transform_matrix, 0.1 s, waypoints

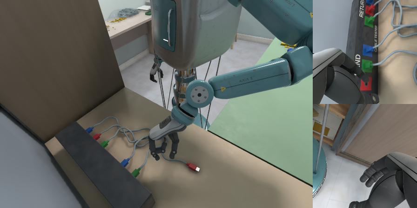R 52 -281 616, -29 0 -96, 96 0 -29, 43, tips 15 18 124, 21 76 125, 4 76 125. L 369 431 887, 17 38 -91, -92 39 -1, 17, tips 15 -25 124, 15 -69 126, 6 -44 73. Base. Camera 452 642 1339, -25 -66 -70, -89 44 -10
right matrix: 0.000 0.956 -0.293 0.052 1.000 -0.001 -0.003 -0.281 -0.003 -0.293 -0.956 0.616; gripper: 0.043; thumb: 0.015 0.018 0.124; index: 0.021 0.076 0.125; middle: 0.004 0.076 0.125
left matrix: -0.348 -0.922 0.170 0.369 -0.840 0.387 0.379 0.431 -0.416 -0.011 -0.909 0.887; gripper: 0.017; thumb: 0.015 -0.025 0.124; index: 0.015 -0.069 0.126; middle: 0.006 -0.044 0.073
base: 0.000 0.000 0.000

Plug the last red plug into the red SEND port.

right matrix: 0.000 0.958 -0.285 0.052 1.000 0.000 -0.001 -0.281 -0.001 -0.285 -0.958 0.615; gripper: 0.042; middle: 0.004 0.075 0.125
left matrix: -0.209 -0.972 0.104 0.348 -0.882 0.233 0.410 0.439 -0.423 -0.006 -0.906 0.881; gripper: 0.016; thumb: 0.016 -0.025 0.124; index: 0.015 -0.069 0.125; middle: 0.006 -0.043 0.074
